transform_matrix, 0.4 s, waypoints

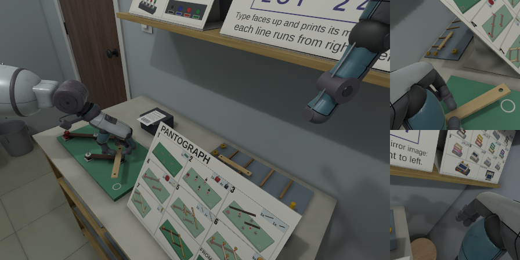R 589 -99 522, 0 -1 -100, 87 -50 0, 119, tips 21 -14 152, 30 130 154, 6 130 155. L 453 477 76, -3 0 -100, -92 40 3, 6, tips 24 -38 134, 27 -72 136, 9 -56 79. Base. Camera 334 -136 609, 48 66 -58, 83 -56 6
right matrix: 0.500 0.866 -0.002 0.589 0.866 -0.500 -0.008 -0.099 -0.008 0.002 -1.000 0.522; gripper: 0.119; thumb: 0.021 -0.014 0.152; index: 0.030 0.130 0.154; middle: 0.006 0.130 0.155
left matrix: -0.399 -0.916 -0.030 0.453 -0.917 0.399 0.003 0.477 0.009 0.028 -1.000 0.076; gripper: 0.006; thumb: 0.024 -0.038 0.134; index: 0.027 -0.072 0.136; middle: 0.009 -0.056 0.079
base: 0.000 0.000 0.000

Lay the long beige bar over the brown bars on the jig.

right matrix: 0.503 0.864 -0.004 0.590 0.864 -0.503 -0.002 -0.099 -0.004 -0.003 -1.000 0.522
left matrix: -0.416 -0.906 -0.072 0.458 -0.909 0.414 0.042 0.477 -0.008 0.083 -0.997 0.077; gripper: 0.000; thumb: 0.025 -0.045 0.131; index: 0.028 -0.066 0.132; middle: 0.009 -0.055 0.079
